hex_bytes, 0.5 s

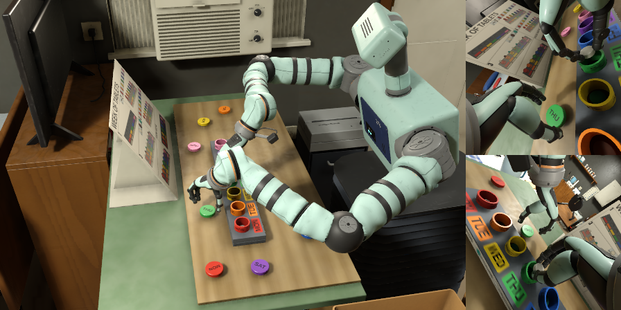R -12 797 1050, 2 100 1, -91 2 -41, 14, tips 13 26 104, 18 52 105, 4 53 105. L -75 823 948, 0 100 0, 81 0 -58, 58, tips 13 -4 104, 18 -74 105, 4 -75 105. Base. Camera 871, -1 57 82, 100 1 0

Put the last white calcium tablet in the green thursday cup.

7FF7FE832800800800FFF8008008008008008008008008008037FD800800800800472800800800800800800800800800800800800
